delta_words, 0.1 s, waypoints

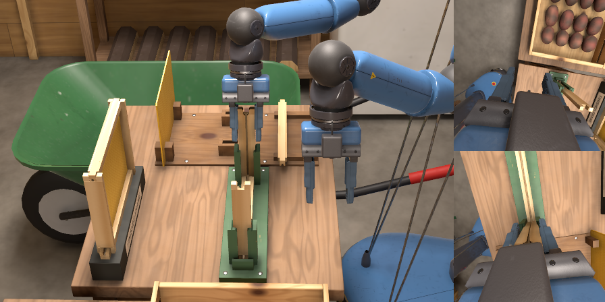R 3 912 1280, -2 94 -35, -100 0 5, 38. L 139 827 979, -2 94 -33, -100 0 6, 56. Base. Camera 1052, -2 60 80, 100 4 0

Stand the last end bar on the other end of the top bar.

R down 2 tipaway 1 close 9 L left 1 tipnear 1 B500500500
